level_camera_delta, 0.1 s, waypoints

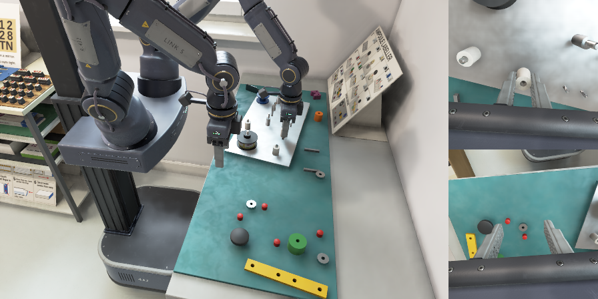R -6 524 588, 0 100 0, 20 0 98, 61. L 205 654 850, 0 100 0, 16 0 99, 21. Base. Camera 714, 0 66 75, 100 0 0

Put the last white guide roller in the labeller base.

R500500501500499500500 L500515500500499500514 B501500500
